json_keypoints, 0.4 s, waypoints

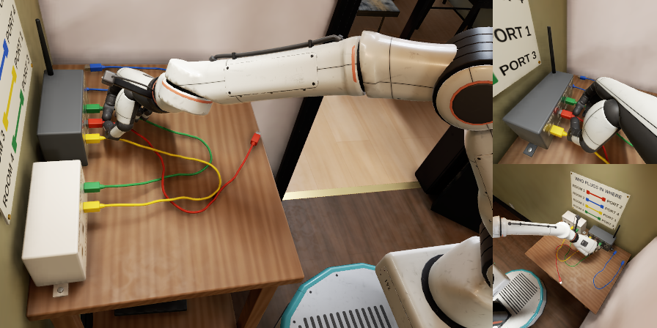R 726 -441 44, 49 2 -87, 1 -100 -2, 0, tips 23 53 155, 26 79 156, 9 62 105, -14 57 94, -30 56 84. Base. Camera 673 212 717, -25 -60 -76, -96 21 16
{"arm": {"points": [666.2, -443.1, 147.9, 725.5, -430.9, 43.8, 725.6, -450.9, 43.5], "thumb": [23.0, 53.5, 154.7], "index": [26.0, 79.3, 155.8], "middle": [9.2, 61.9, 105.2], "ring": [-13.9, 56.9, 94.1], "little": [-29.9, 55.9, 84.4]}, "base": [0.0, 0.0, 0.000]}

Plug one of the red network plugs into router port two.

{"arm": {"points": [681.2, -441.1, 150.0, 740.6, -428.8, 46.0, 740.9, -448.8, 45.7], "thumb": [24.6, 53.8, 155.0], "index": [25.4, 80.6, 156.8], "middle": [9.0, 61.4, 105.3], "ring": [-13.9, 57.1, 94.3], "little": [-30.2, 56.1, 84.1]}, "base": [0.1, 0.0, 0.000]}
